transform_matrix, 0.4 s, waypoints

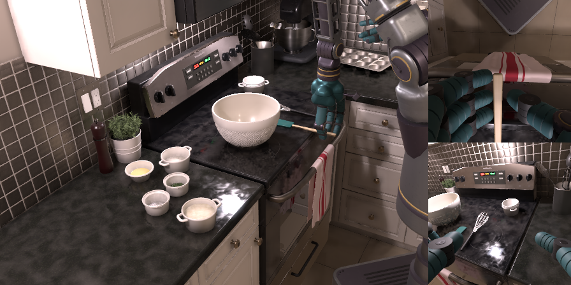R 719 -33 276, 24 93 -28, 94 -30 -17, 122, tips 0 -77 232, 37 165 206, 0 74 234, -37 165 206. L 428 279 15, 1 -2 -100, -73 69 -2, 22, tips 0 27 232, 37 -24 234, 0 -23 234, -37 -23 235. Camera -1053 1001 921, 85 -15 -50, -21 -98 -6
right matrix: 0.243 0.939 0.243 0.719 0.217 -0.296 0.930 -0.033 0.946 -0.174 -0.275 0.276; gripper: 0.122; thumb: 0.000 -0.077 0.232; index: 0.037 0.165 0.206; middle: 0.000 0.074 0.234; ring: -0.037 0.165 0.206
left matrix: -0.686 -0.727 0.010 0.428 -0.727 0.686 -0.018 0.279 0.006 -0.020 -1.000 0.015; gripper: 0.022; thumb: 0.000 0.027 0.232; index: 0.037 -0.024 0.234; middle: 0.000 -0.023 0.234; ring: -0.037 -0.023 0.235

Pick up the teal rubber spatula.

right matrix: 0.243 0.939 0.243 0.719 0.217 -0.297 0.930 -0.033 0.946 -0.173 -0.276 0.276
left matrix: -0.686 -0.727 0.010 0.428 -0.727 0.686 -0.019 0.279 0.006 -0.020 -1.000 0.015; gripper: 0.007; thumb: 0.000 0.019 0.232; index: 0.037 -0.015 0.234; middle: 0.000 -0.015 0.235; ring: -0.037 -0.015 0.235
